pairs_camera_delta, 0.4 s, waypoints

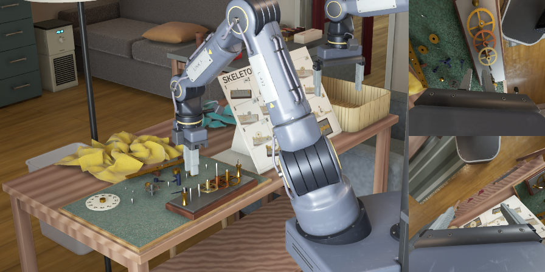R 362 -128 1845, 4 93 37, -96 14 -25, 110. L -33 83 1763, 3 93 37, 45 31 -83, 22. Base. Camera 1632, -4 -93 -37

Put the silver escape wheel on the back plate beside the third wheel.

R: position x=+0 y=+0 z=+0 | L: position x=-106 y=-1 z=+29 rotation rx=-0.1 ry=-6.0 rz=-2.7 | base forward=+0 left=+0 turn_left=+0.0
